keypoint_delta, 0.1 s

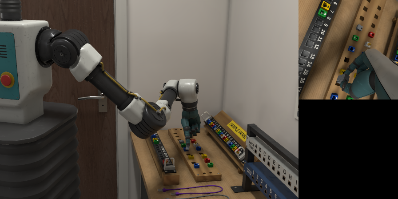R 162 577 1361, 3 85 -53, 12 53 84, 6, tips 15 32 124, 16 61 126, 7 45 63, -10 43 56, -22 41 51. Base. Camera 677, 0 28 96, 100 -1 0

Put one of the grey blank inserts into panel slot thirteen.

R469497487532510519513502507t501511497i501489497m500500500r500500500l501500501 B500500500
